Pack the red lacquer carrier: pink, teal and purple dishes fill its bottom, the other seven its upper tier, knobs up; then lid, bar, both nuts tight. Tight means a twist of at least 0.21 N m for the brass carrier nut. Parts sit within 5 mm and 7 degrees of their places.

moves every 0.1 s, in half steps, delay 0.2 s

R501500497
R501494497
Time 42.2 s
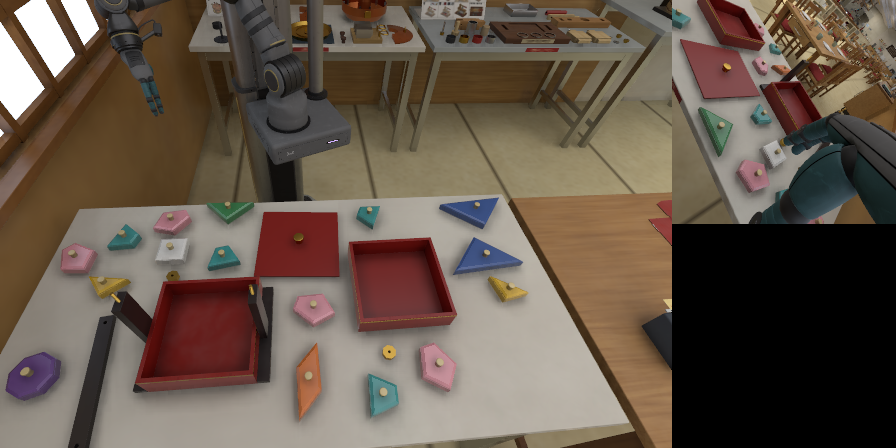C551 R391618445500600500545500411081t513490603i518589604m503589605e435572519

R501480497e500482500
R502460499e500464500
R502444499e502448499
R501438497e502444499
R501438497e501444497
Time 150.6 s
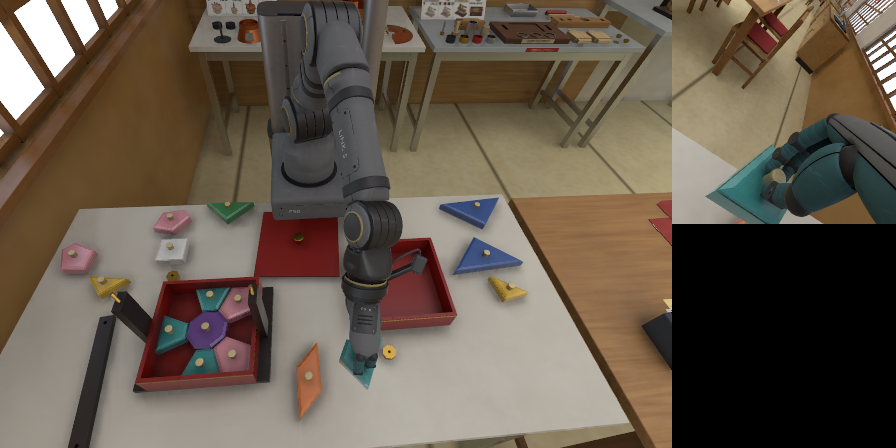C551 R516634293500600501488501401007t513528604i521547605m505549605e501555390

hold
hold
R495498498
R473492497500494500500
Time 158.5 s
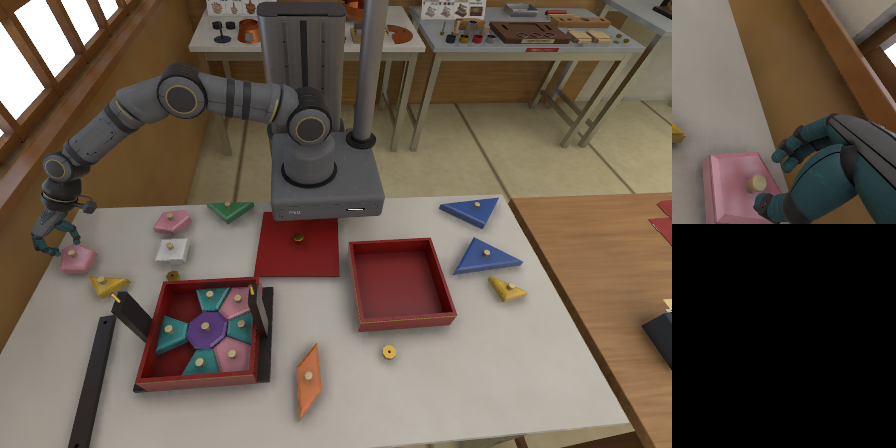C551 R342674370500600500426500433029t513519604i520560605m505560605e427591410

R501520497i500495500m500495500
Rt500503500i500495500m500495500
R502502499t500503500i500495500m500495500
Rt500503500i500495500m500495500
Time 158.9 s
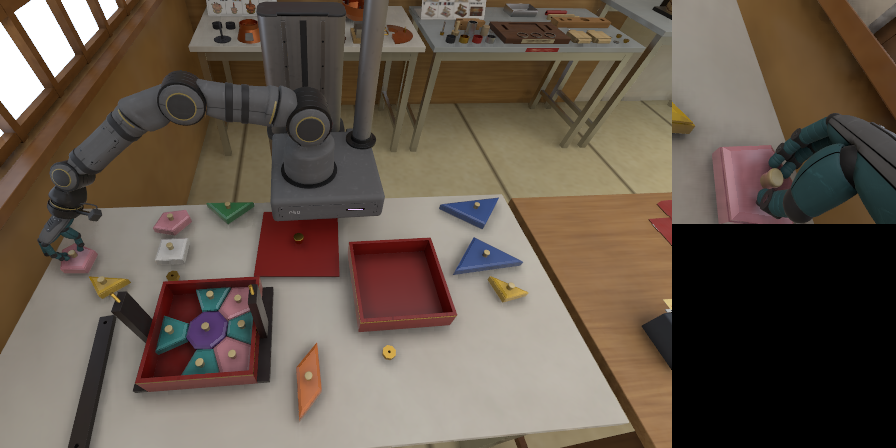C551 R342679370500600500426500433018t513522604i520553605m505553605e426595409

Rt500503500i500495500m500495500
Rt500503500m500495500
Rt500504501i500501500m500495500
Rt500501500i500498499m500499499
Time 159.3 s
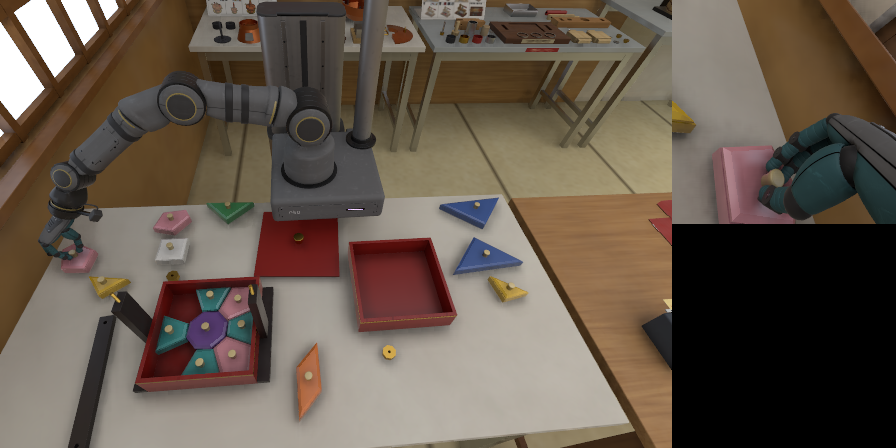C551 R342679370500600500426500433011t513525604i520548606m505548605e426595409

Rt500504499i499496499m500499499
Rt500505498m500498498
Rt500506498i499496499m500496498
Rm500496499
Rm500497499
R502492499
R502478499t501507499
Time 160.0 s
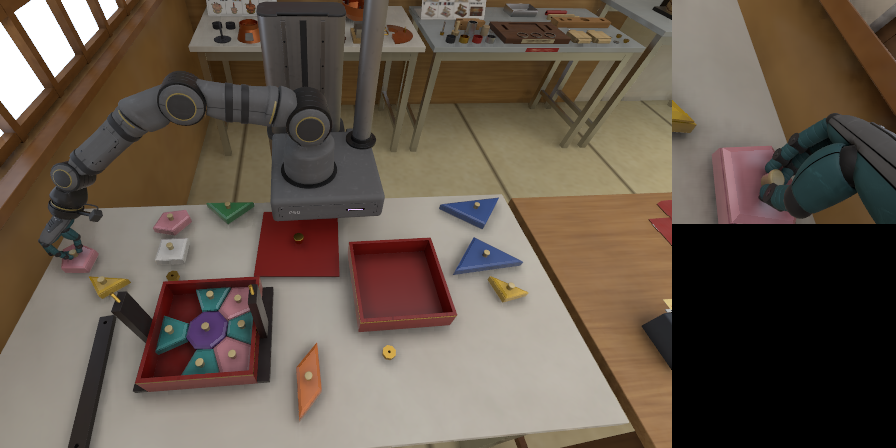C551 R342679370500600500426500433008t513526604i520547605m505546605e426595410

R502456499
R501436490500508500500
R505422472500518500500t500507498i499496499
R514414447500536500500m500497499
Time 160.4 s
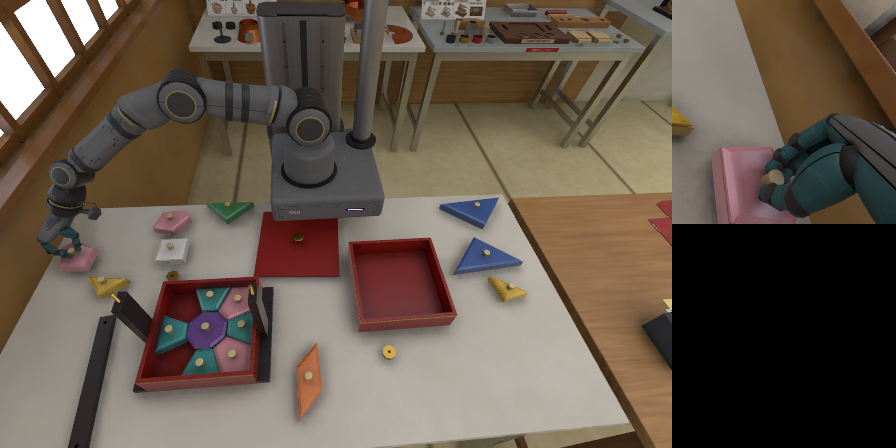C551 R342676370500600500426500433008t513526605i520547605m505546605e427593410

R526406419500554500500t501508497i499495498m500496498
R555408408500566500500
R591420411501572502500
R624442432499570503500i499496499
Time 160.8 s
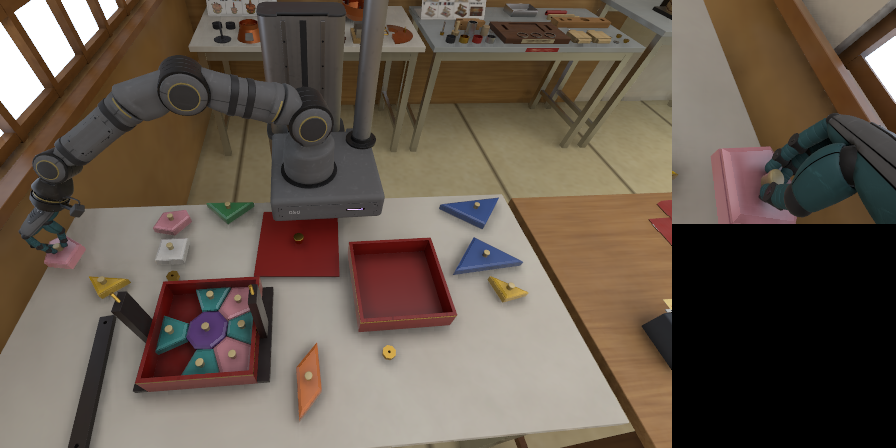C551 R345662361501600500413501450007t513527604i520547605m505546605e436581396

R648466453500562504500e664450387
R660486471500554504500
R668498481501548502500
R670504486501546502500
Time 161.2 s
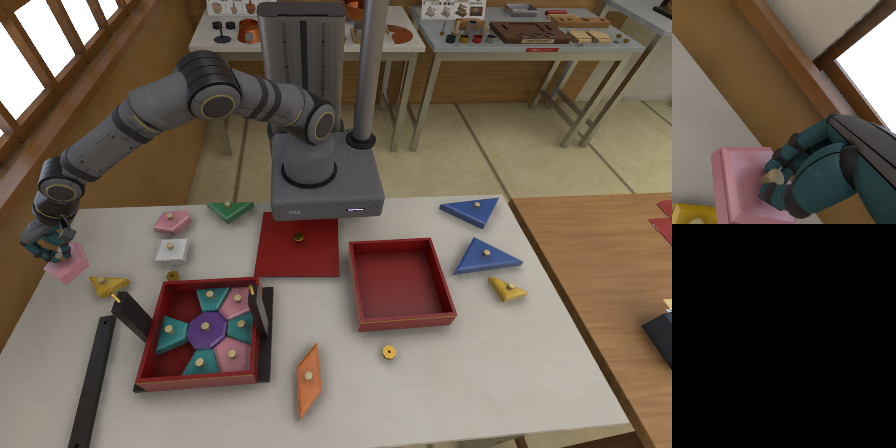C551 R362654351500600500402500482007t513527604i520547606m506546605e454573381

R670506486501546502500
R671508484503546501500
R669508476503548501500
R658508455503550501500
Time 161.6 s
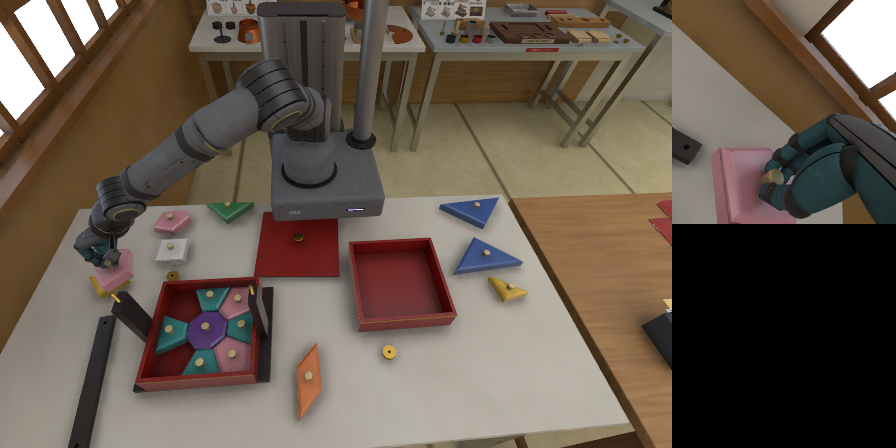C551 R393655347499600499401499512007t513527604i520547606m506546605e489572369

R639510426504552503500
R610510392503554501500
R578514364503556501500
R547518353502554499500
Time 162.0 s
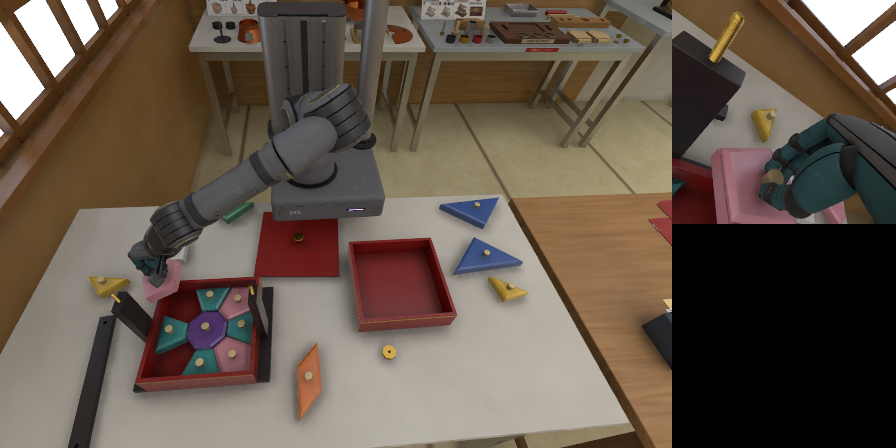C551 R418656339498600500408498539007t513527604i520547606m506546605e508582366

R521522360502548499500
R505522385502538499500
R495518416502526499500
R493514449501516497500
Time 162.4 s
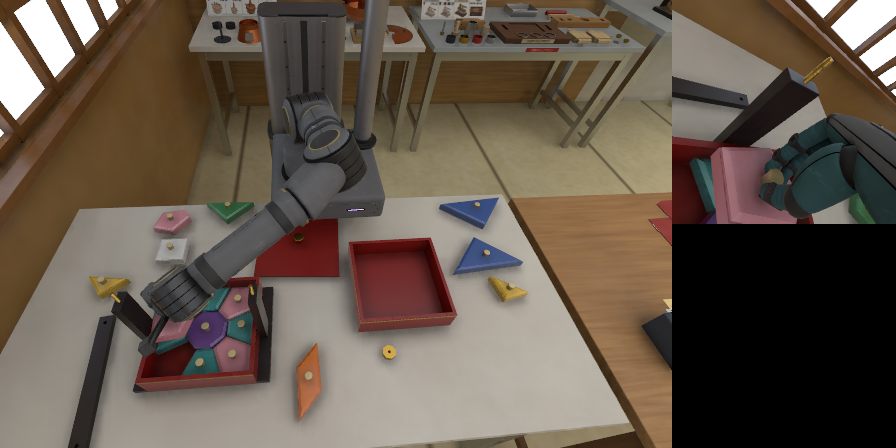C551 R425658315497600501423497564007t513527604i520547606m506546605e496598357

R495508475
R497504490499504498500
hold
hold
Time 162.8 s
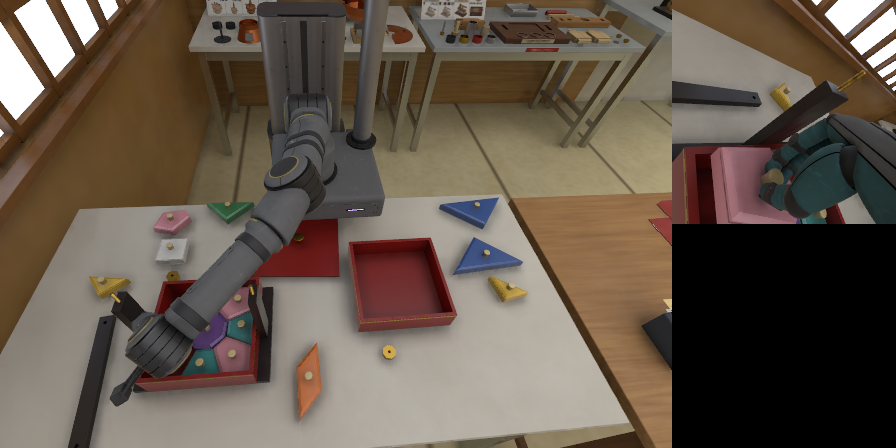C551 R424660307498600502430497571007t513527604i520547606m506546605e485604356

hold
R501502502501494506500
R501506502501488513500i499494498m500498499
R504514503501488513500
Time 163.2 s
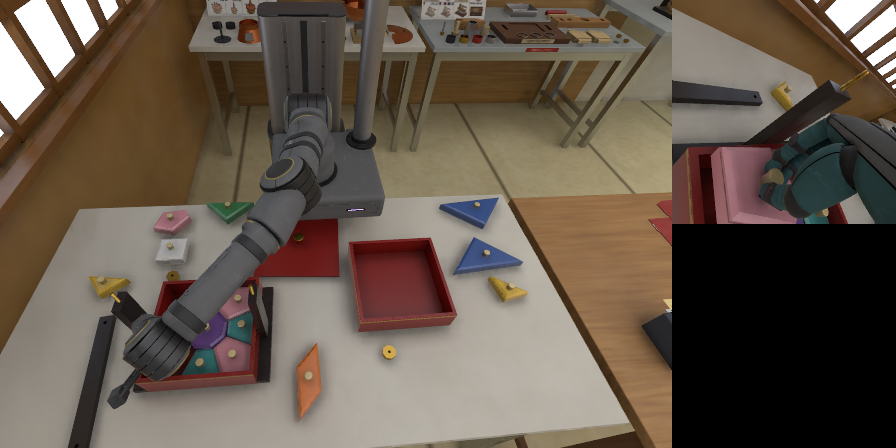C551 R424660307498600502430497571007t513527604i520547606m506545605e486604356

R501522502
R496530497
R493534495
R494536494
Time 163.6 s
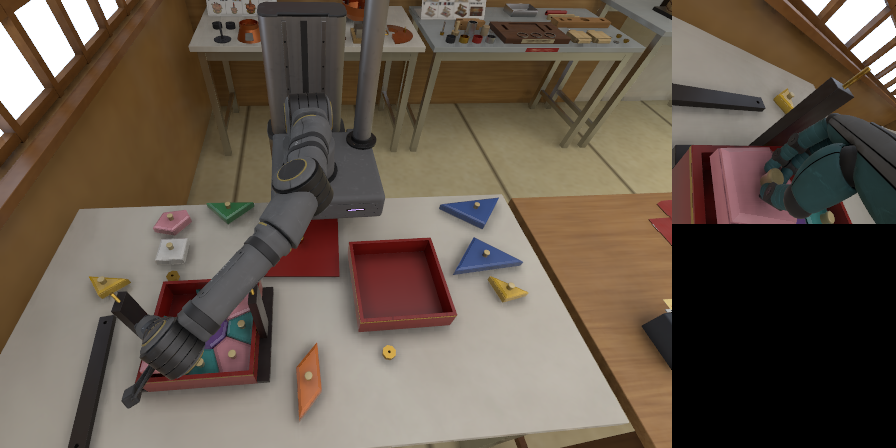C551 R424663307491600502427492567007t513527604i521547606m506546605e490605356

R495536496
R498538496
R499538498
R500536500
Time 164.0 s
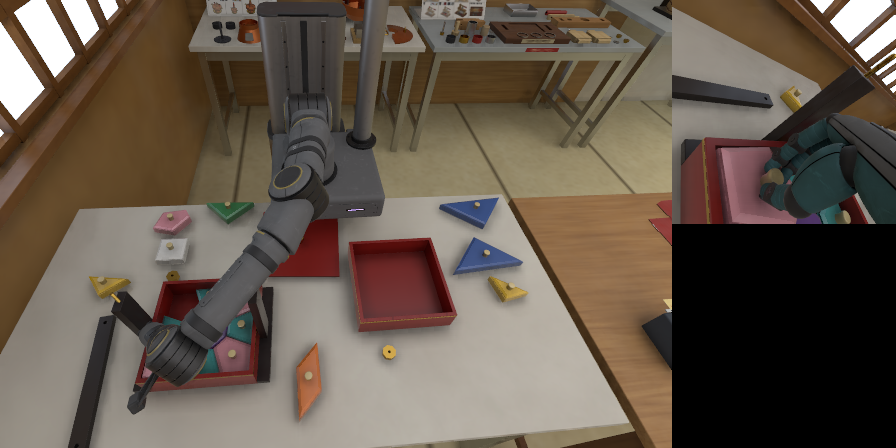C551 R423669306491600502426492567007t513527604i521547606m506546605e487610356

R500530500
R500520500
R500512500
hold
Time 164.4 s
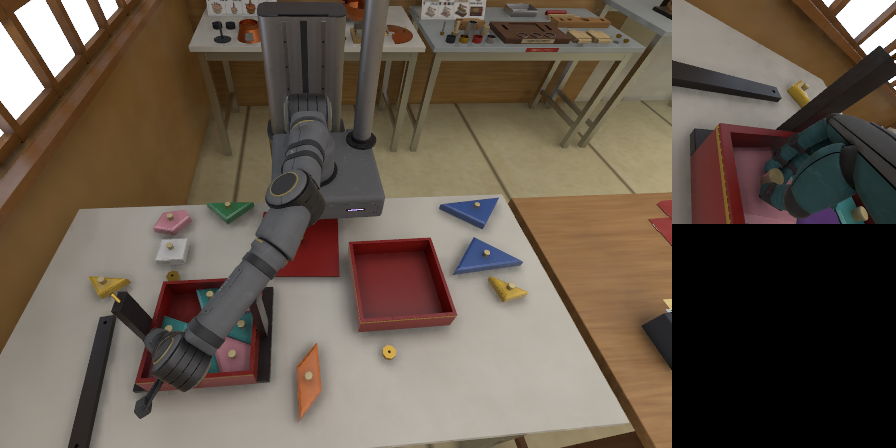C551 R423675306491600502426492567007t513527604i521547606m506546605e486613356

hold
hold
R500498500
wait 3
R500500500500502500500t501504499i499496499m500498500
R500502500t500501500i500499500m500499500
R498500501500504500500t500499500i500501500m500501500
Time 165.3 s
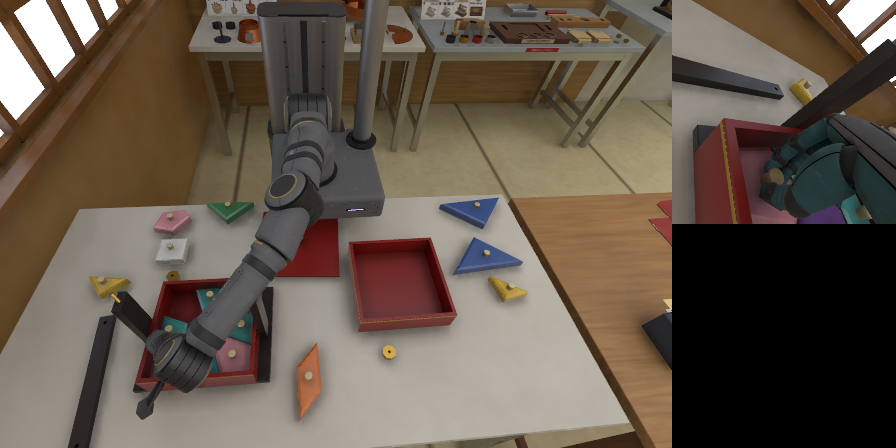C551 R423676306491600502426492567007t513527604i521547606m506546605e486613356

R498496501t500499500i500502500m500502500
R499478503t500498500i500502500m500503500
R502456508t500497500i500503500m500503500
R507440530500490500500t500492500i500510499m500511499
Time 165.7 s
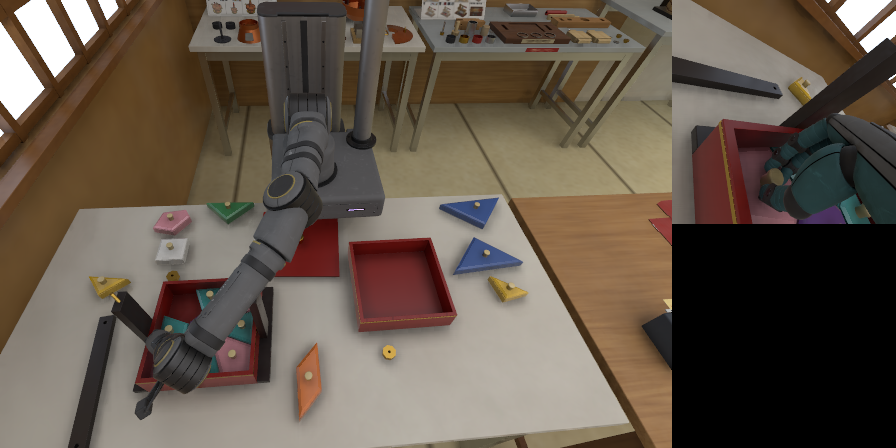C551 R423676306491600502428492568010t513525604i521548606m506547605e485613356

R512434555500482500500t500489500i499513499m500514500
R508426585502470499500t500493500
R497416611502460499500t500498500i499505500
R474408628502450499500
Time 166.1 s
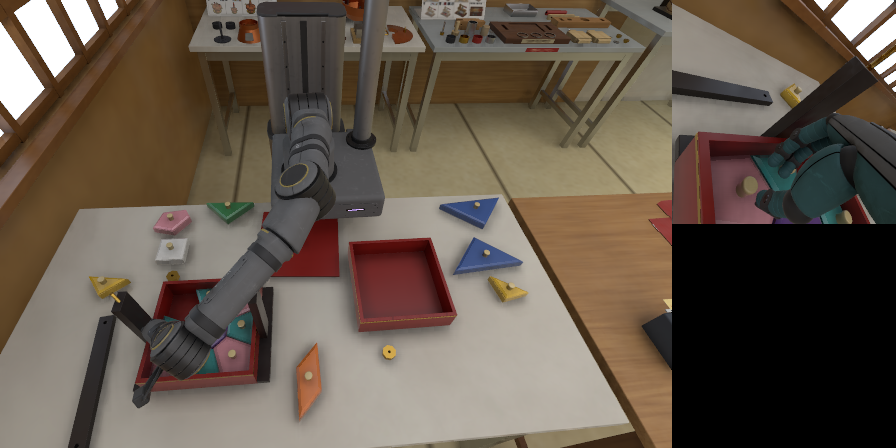C551 R424666311491600501424492564030t513517604i521559605m506559605e499601357

R450406633501442497500
R426406627503438496500
R411410620504434495500
R402410613505434497500
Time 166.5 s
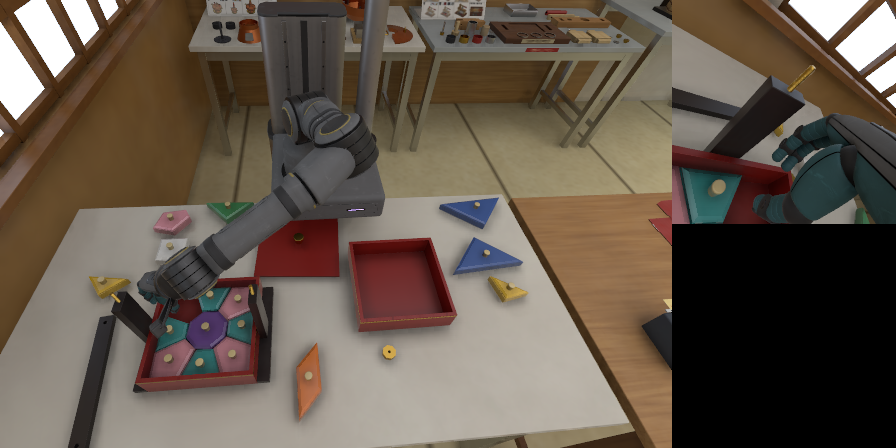C551 R421653328492600499411493544034t513516604i520562605m506563605e509584365

R398412609504434498500
R395412608503432496500
R394416611503430496500
R404428612503428496500
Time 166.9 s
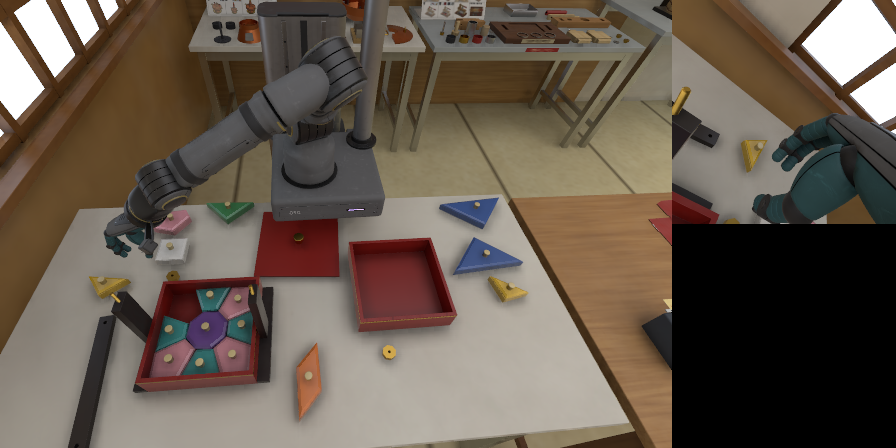C551 R404636349496600498400496503034t513516604i520562605m506563605e495557385

R422448611502432499500
R443476609503434501500
R468522611501440502500
R485568611503446501500
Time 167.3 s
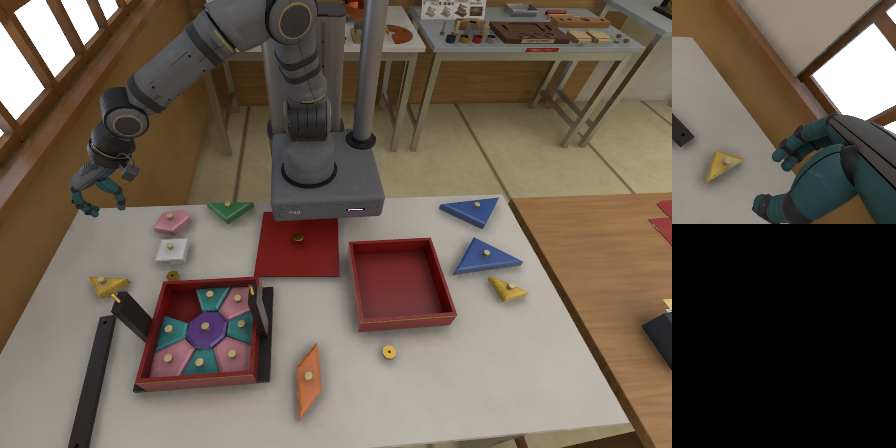C551 R389626367500600498407499464034t513516604i520562605m506563605e478548408

R501606606501456502500
R511628599501464502500
R520642590501476502500e423530481
R524646581501486502500
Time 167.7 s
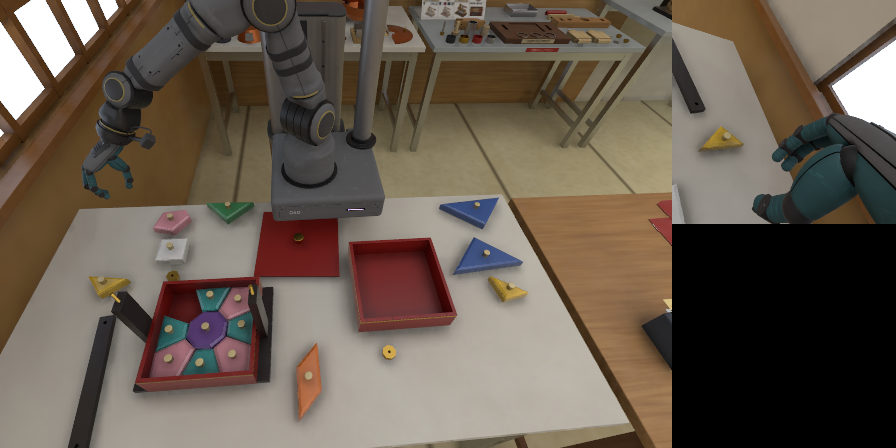C551 R387635383501600499420500441034t513516604i520562605m506563605e473548410

R523638567
R521622555501500502500
R517594539
R514566526503504501500
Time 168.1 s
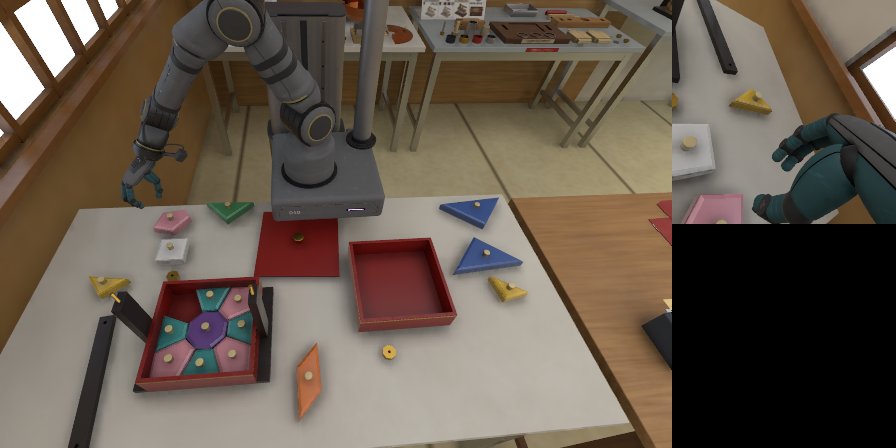C551 R391661397500600499427500432034t513516604i520562605m506563605e456556406

R509536513
hold
R503506501500500500500
hold
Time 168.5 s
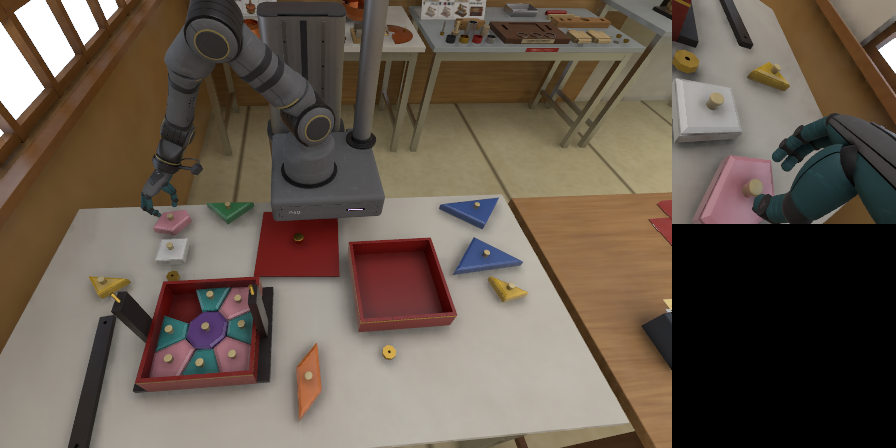C551 R393672402500600500425500433034t513516604i520562605m506563605e451560405

hold
R499502498i500499500m500499500
R499518498t500505500i500495500m500495500
R501536497i500495500
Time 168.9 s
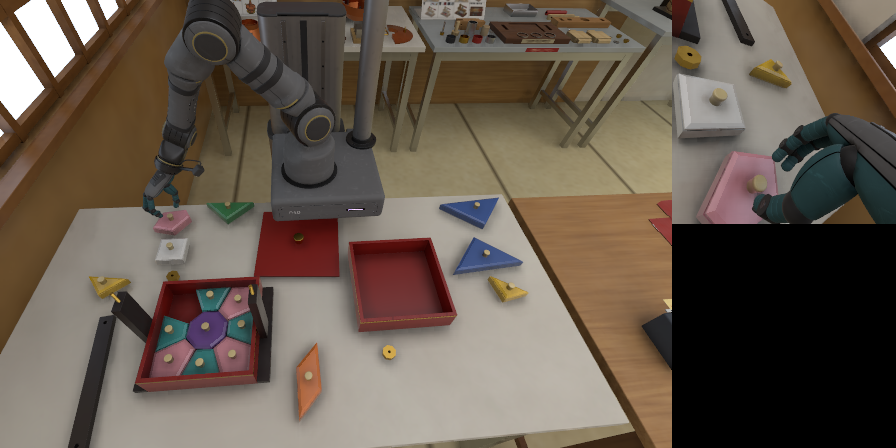C551 R393672402500600500425500433034t513516604i520562605m506563605e450560405

R501540497i500495500m500495500
R501534497t500503500i500495500m500495500
Rt499503500i500495500m500495500
R502510499t499503500i500494500m500495500
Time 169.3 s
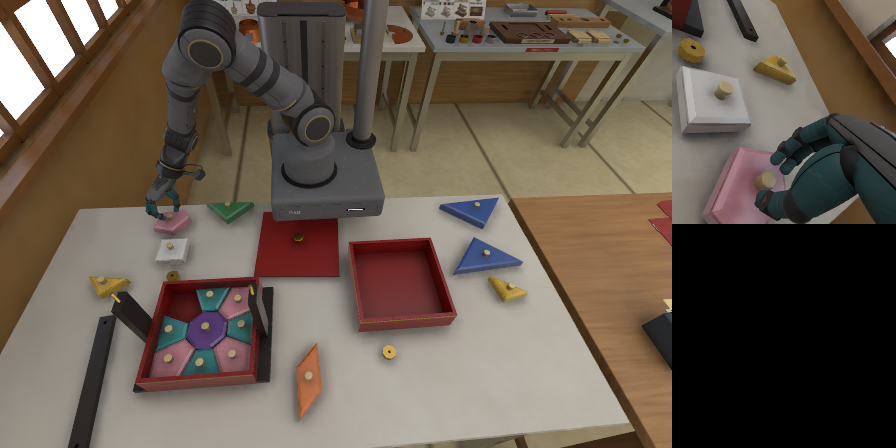C551 R393677402500600500426500433025t513520604i520557605m506558605e447563404

Rt500504500i500494500m500494500
Rt500504500i500494500m500494500
Rt500504500i500494500m500494500
Rt500504500i500494499m500494499
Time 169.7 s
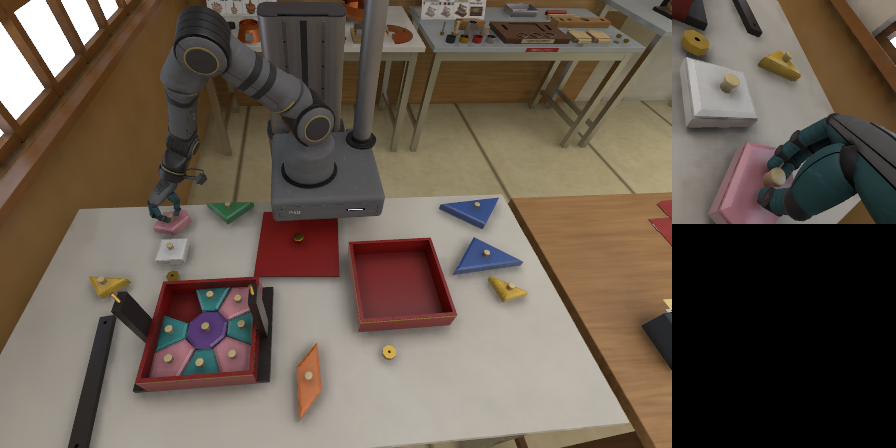C551 R393679402500600500425500433013t513524604i520550606m506551606e446565403

Rt500501500i500498499m499498499
Rt501506498i499498498m499498498
Rt501509497i499498499m499497498
Ri499497499
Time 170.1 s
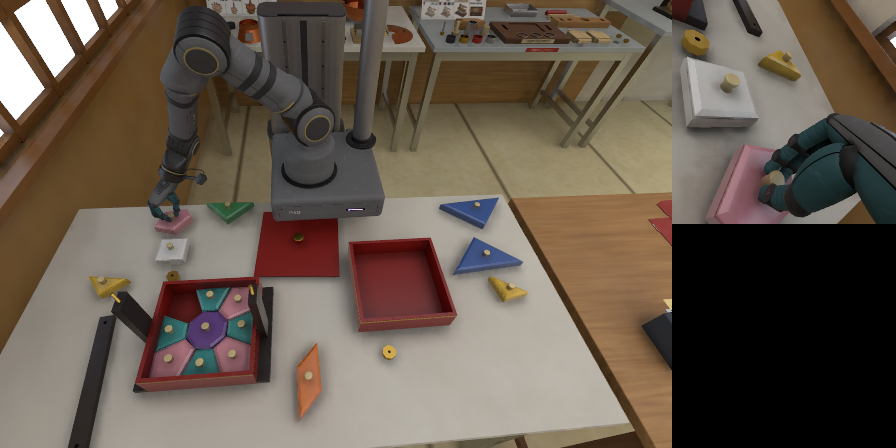C551 R393679402500600500425500433009t513525605i520546606m506547606e446565403

Ri499495499m500496499
hold
R499496498t500507498m500496498
R499492498
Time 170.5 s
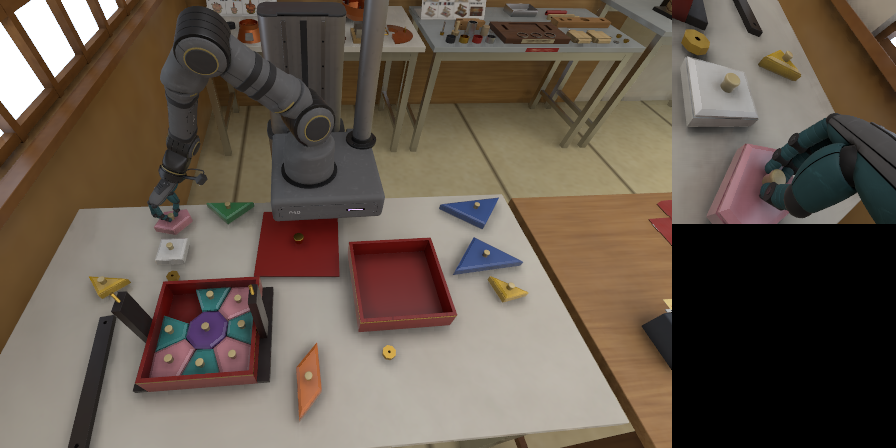C551 R393679402500600500425500433007t513527604i520546606m505547605e446565403

R499478498
R500456500
R498426492
R492398482500496500500
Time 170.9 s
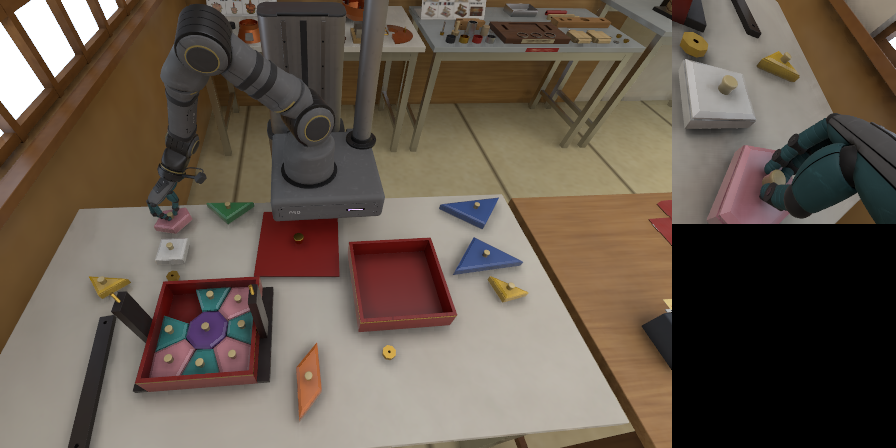C551 R393676402500600500425500433007t513527604i520546606m505547605e448563404

R485374465
R480356452500500500500
R477348437500506500500
R476346427500514500500
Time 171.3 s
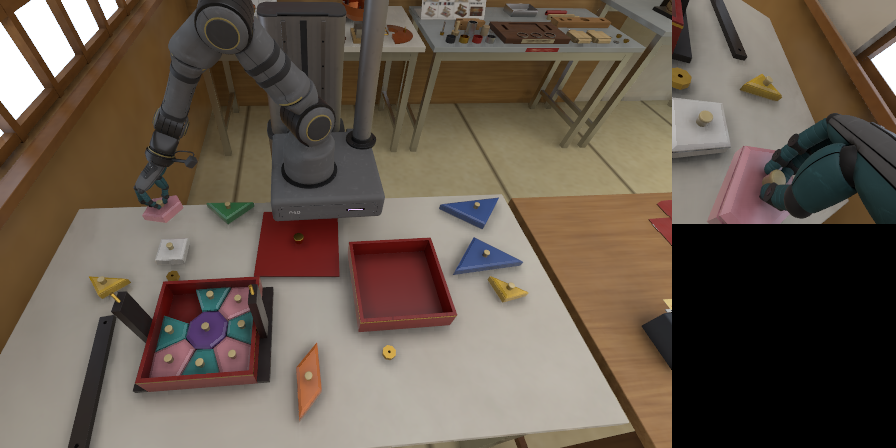C551 R391658398500600500427500432007t513527604i520546606m505547605e460553408

R477358417501524502500
R483374407499536503500
R490398398499546503500
R505434397498554501500
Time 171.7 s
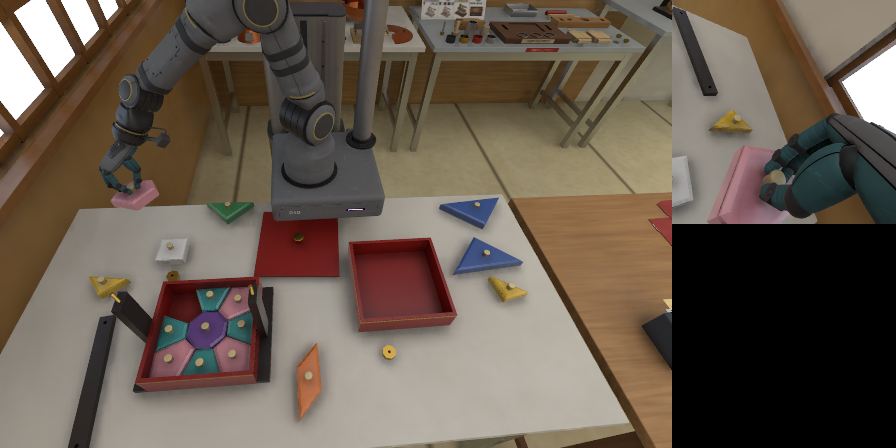C551 R388634385500600500419500441007t513527604i520546606m505547605e474548412

R518470396498560501500
R541512396499566503500e545514416
R563546395500574504500
R585568394498578505500
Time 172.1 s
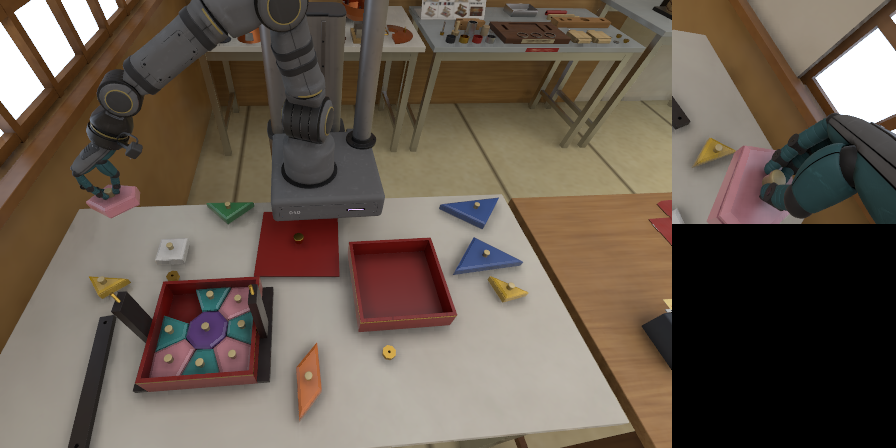C551 R390628369501600500405501469007t513527604i520546606m505547605e479548406

R600578395499580507500
R603588400499578507500
R601598406500576504500
R593600417499568503500
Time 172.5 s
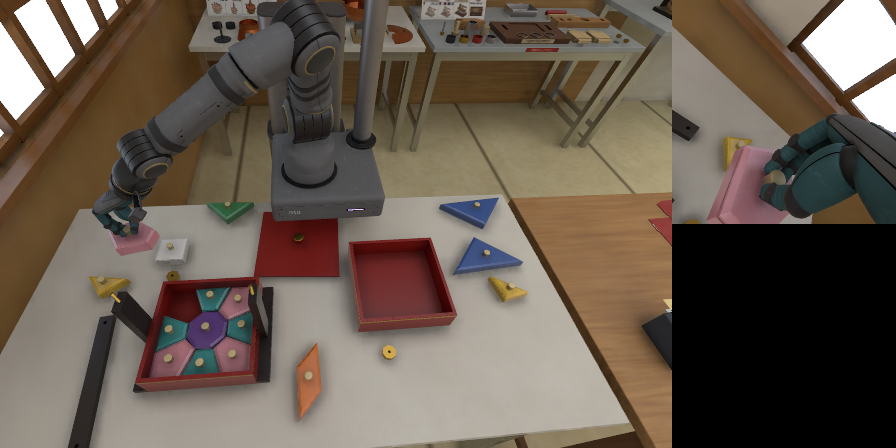C551 R405640351498600501401498513007t513527604i520546605m505547605e496560381

R581596428500560500500
R563580445500546500500
R546560459500534500500
R528538476500522500500
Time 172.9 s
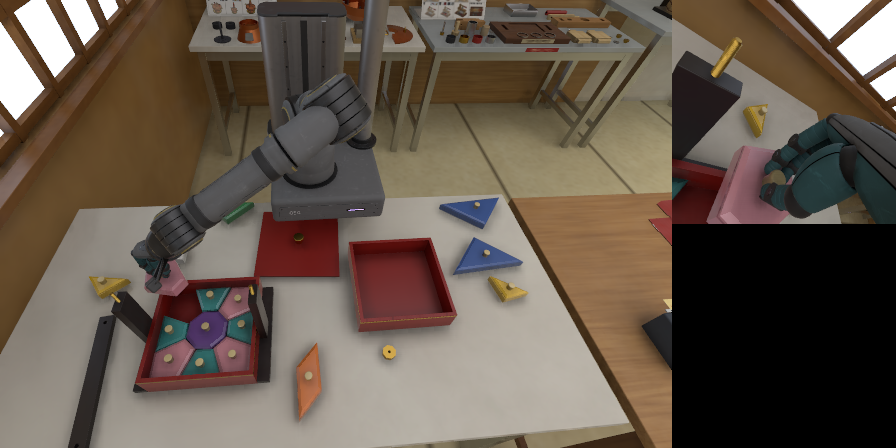C551 R418655339497600502412497547007t513527604i520546605m505547605e505578367

R514518488
hold
hold
hold
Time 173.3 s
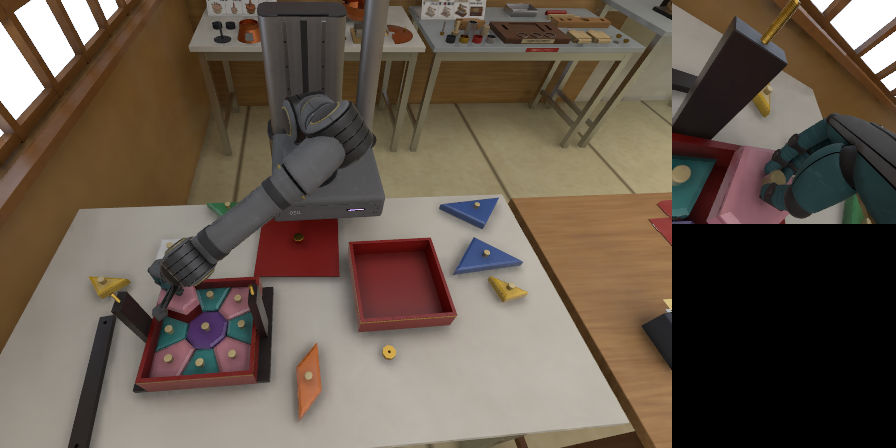C551 R422660336497600502417496555007t513527604i520546605m505547605e505583364

Rt500508498m500497499
hold
R498498501
hold
hold
